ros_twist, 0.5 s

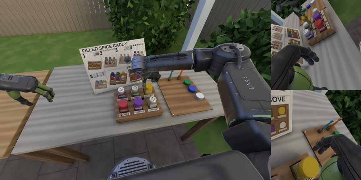R 511 -177 114, 0 -1 -100, 55 -84 1, 70, tips 13 3 124, 24 89 126, 6 88 125, -10 41 59, -22 40 54. L 412 333 211, -1 0 -100, -17 99 0, 61, tips 15 -9 125, 24 -85 126, 6 -85 125, -10 -40 66, -21 -39 60. Base. Head -11 50. Camera 99 -13 571, 63 -12 -77, -19 -98 0

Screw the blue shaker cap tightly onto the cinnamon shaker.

right_twist: {linear: {x: -0.013, y: -0.179, z: -0.001}, angular: {x: -0.01, y: 0.00, z: 0.09}}
right_gripper: {position: 0.069}
right_thumb: {thumb_x: 0.000, thumb_y: 0.002, thumb_z: 0.000}
right_index: {index_x: -0.002, index_y: -0.002, index_z: -0.002}
right_middle: {middle_x: 0.000, middle_y: 0.000, middle_z: 0.000}
right_ring: {ring_x: 0.000, ring_y: -0.002, ring_z: 0.008}
right_little: {little_x: -0.001, little_y: -0.002, little_z: 0.008}
left_twist: {linear: {x: 0.000, y: -0.001, z: 0.001}, angular: {x: 0.00, y: 0.00, z: 0.00}}
left_gripper: {position: 0.061}
left_thumb: {thumb_x: 0.000, thumb_y: 0.000, thumb_z: 0.000}
left_index: {index_x: 0.000, index_y: 0.000, index_z: 0.000}
left_middle: {middle_x: 0.000, middle_y: 0.000, middle_z: 0.000}
left_ring: {ring_x: 0.000, ring_y: 0.000, ring_z: 0.000}
left_little: {little_x: 0.000, little_y: 0.000, little_z: 0.000}
cmd_vel: {linear: {x: 0.000, y: 0.000}, angular: {z: 0.000}}
head: {pan: 0.00, tilt: 0.00}
